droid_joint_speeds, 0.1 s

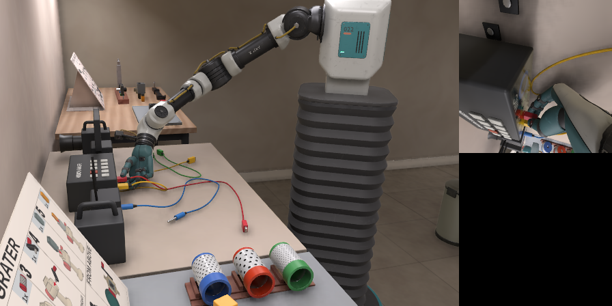R joints -7 57 68 106 -28 131, 444 -620 47, 100 1 0, 0 11 -99, 6, tips 14 34 125, 24 54 126, 8 55 125, -10 43 56, -22 42 51. Torso joints 417. Base. Camera 1465 -107 503, -93 -19 -32, -21 98 4

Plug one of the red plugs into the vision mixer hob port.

[0.00, 0.00, 0.09, -0.49, -0.08, 0.44, 0.84, -0.008, -0.121, 0.030, 0.013, 0.087, 0.015, 0.006, 0.073, 0.021, 0.000, -0.007, 0.020, 0.000, -0.010, 0.012, 0.000, 0.000, 0.000, 0.00]
